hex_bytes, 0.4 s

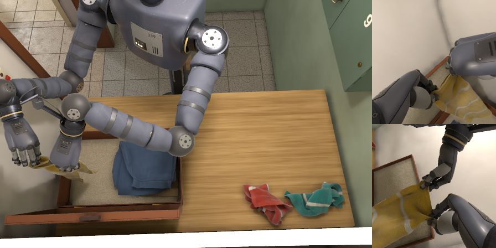R -485 862 211, -11 82 -57, 68 -35 -64, 0, tips 17 39 124, 21 54 126, 5 53 127, -12 47 122, -28 49 109. L -389 861 209, -22 98 -1, 30 8 95, 0, tips 15 -42 124, 22 -56 127, 3 -49 126, -12 -47 121, -28 -49 109. Base. Camera 1402, -2 94 35, 100 2 0

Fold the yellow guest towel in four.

800800800800800800FFF800800800800800800800800800800800800800800800800800800800800800FFF800800800800800800800800800800800800800800800800800800
